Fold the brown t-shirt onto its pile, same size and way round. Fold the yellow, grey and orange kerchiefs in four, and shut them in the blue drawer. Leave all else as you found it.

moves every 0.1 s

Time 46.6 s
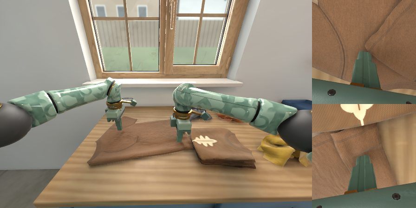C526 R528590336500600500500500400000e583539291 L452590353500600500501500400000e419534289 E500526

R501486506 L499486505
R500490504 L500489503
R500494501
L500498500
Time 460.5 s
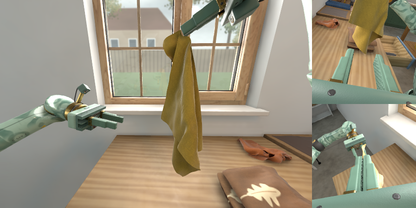C514 R518477317418545535539500592001e581519281 L471539324597519487487500401035e384553272 E503514

hold
L500500499
hold
hold
hold
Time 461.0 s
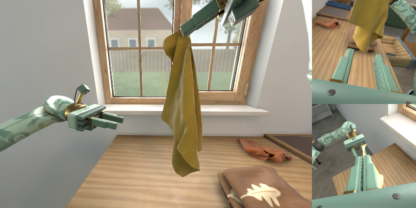C514 R518477317418545535540500592001e581519281 L471539324597519487487500401035e384554272 E503514

hold
hold
hold
hold
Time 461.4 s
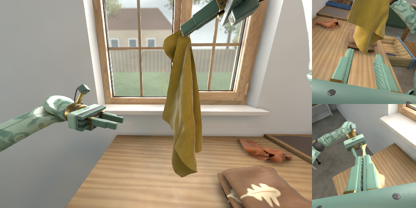C514 R518477318418545535540500592001e581519281 L471539324597519487487500401035e384554272 E503514

hold
hold
hold
R500499498500498500500 L501499500500501500500
R500499497500497500500 L503498500500502500500
